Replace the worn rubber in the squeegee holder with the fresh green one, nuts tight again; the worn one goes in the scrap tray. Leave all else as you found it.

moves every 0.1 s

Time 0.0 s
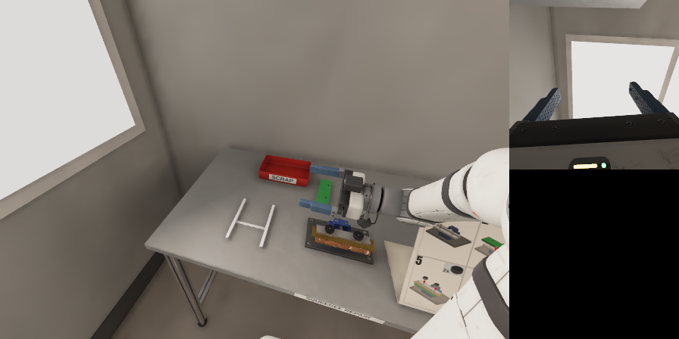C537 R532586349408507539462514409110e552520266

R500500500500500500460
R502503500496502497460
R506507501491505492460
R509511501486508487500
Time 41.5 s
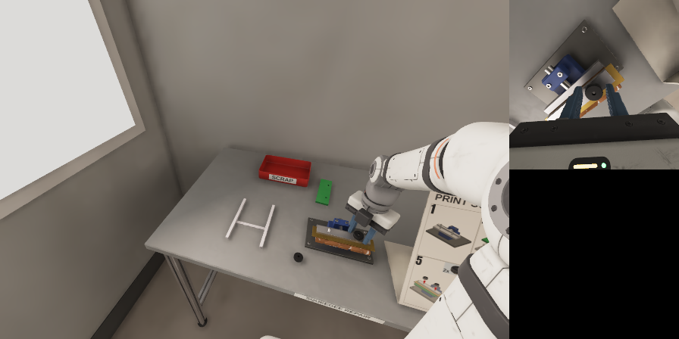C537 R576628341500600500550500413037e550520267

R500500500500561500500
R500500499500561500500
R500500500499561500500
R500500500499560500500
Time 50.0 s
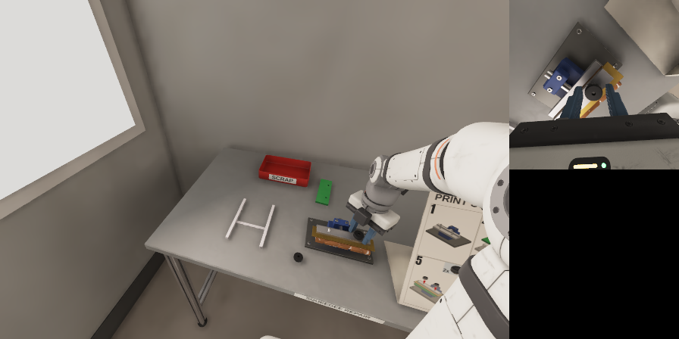C537 R576628341500600500540500409036e550520267

R500500500500561500500
R500499500499560500500
R500499500499560500500
R500500500500561500500
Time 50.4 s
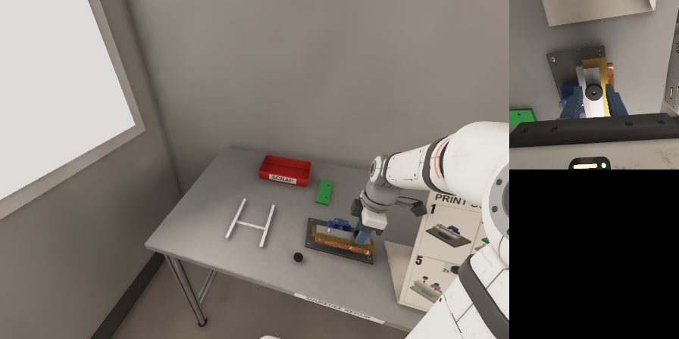C537 R576628341500600499457500409036e550520267

R500500500500561500500
R500500500500561500500
R500500500500557499484
R500500500500536499500
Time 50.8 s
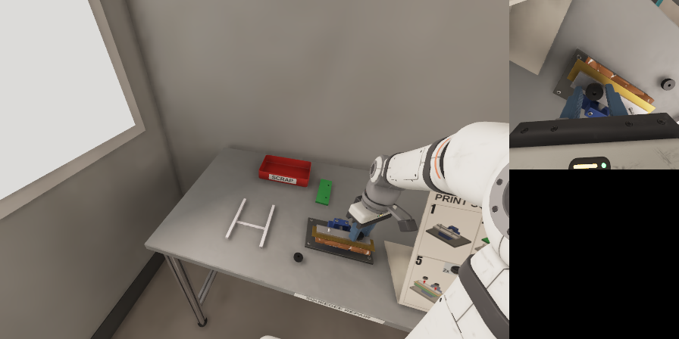C537 R576628341500600500404500472036e550520267

R500500500500509500500
R500500500500477500500
R500500500500454500500
R500500500500442500500
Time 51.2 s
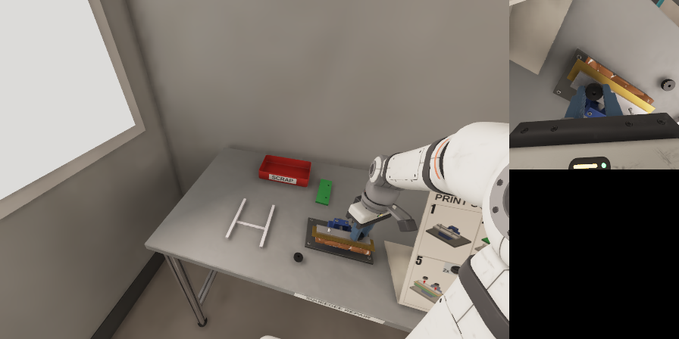C537 R576628341500600500412500453027e550520267

R500500500500439501500
R500500500500439501500
R500500500500439501500
R500500500500439500500
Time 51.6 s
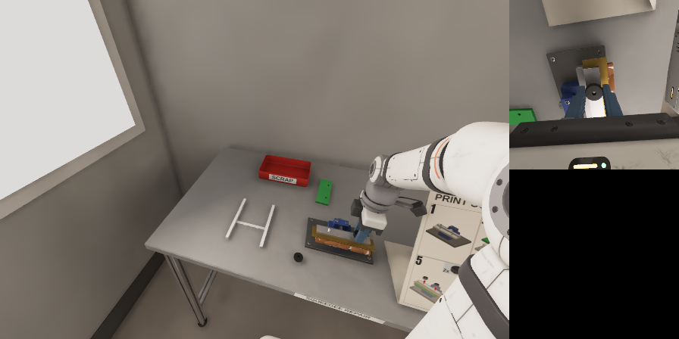C537 R576628341500600500477500403026e550520267

R500500500501439500500
R500500500500439501500
R500500500500439501500
R500500500500439501500
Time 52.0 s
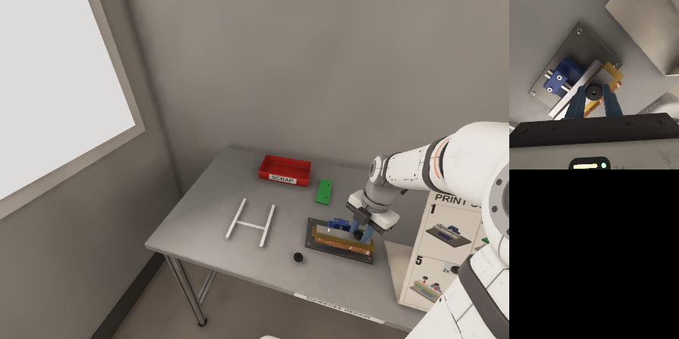C537 R576628341500600500559500420026e550520267

R500500500501439500500
R500500500501439501500
R500500500500439501500
R500500500500439501500
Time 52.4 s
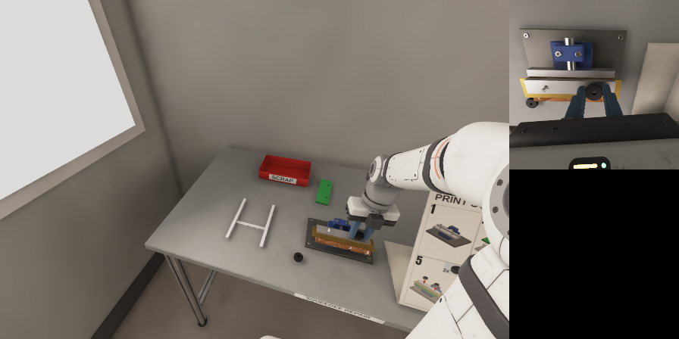C537 R576628341500600500600500493026e550520267

R500500499500439501500
R500500499500439501500
R500500499500443501510
R500500500500464500500
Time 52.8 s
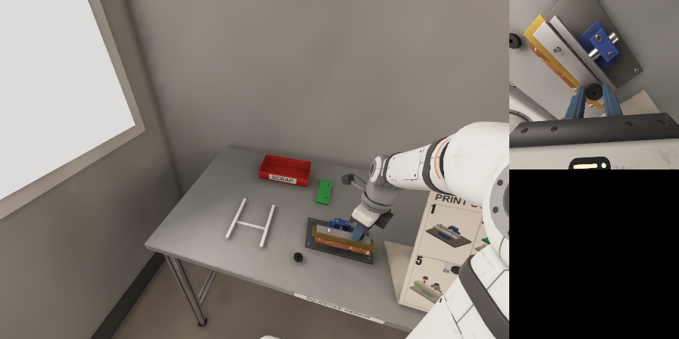C537 R576628341500600500572500570026e550520267

R500500500500491500500
R501500500500523500500
R501500500500547500500
R501500500500558500500
